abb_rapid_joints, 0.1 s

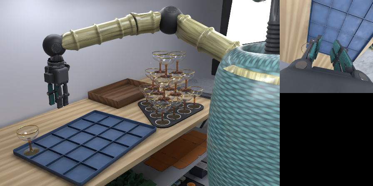R joints 114 2 71 75 -67 -77 -31, 790 223 216, 9 1 -100, -98 -15 -9, 36. Torso joints 564. Camera -215 770 631, 66 -67 -34, -72 -69 -3
MoveAbsJ [113.8,1.9,71.2,75.1,-66.9,-77.5,-31.2], vmax, fine, tool0;
g_MoveTo 35.7;
Set_torso [564.0];

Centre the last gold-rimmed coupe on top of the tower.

MoveAbsJ [111.3,-4.0,71.1,67.4,-67.4,-77.4,-32.3], vmax, fine, tool0;
